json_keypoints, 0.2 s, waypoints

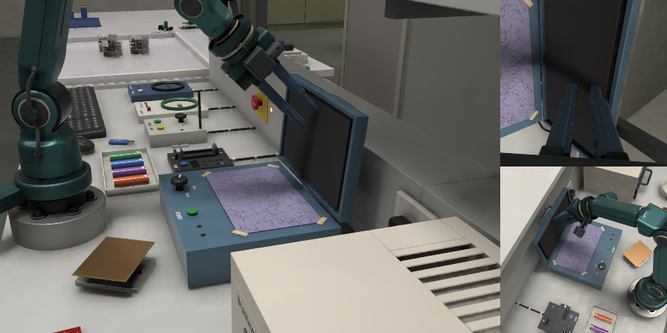R 336 193 942, 49 49 -73, 52 51 69, 16. Camera 636 -537 1181, -44 81 -39, 88 47 0
{"arm": {"points": [277.8, 134.9, 1029.5, 326.8, 183.9, 929.9, 345.6, 202.5, 954.9]}}

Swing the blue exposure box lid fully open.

{"arm": {"points": [278.0, 131.5, 1029.5, 326.5, 181.3, 929.8, 344.9, 201.4, 956.0]}}
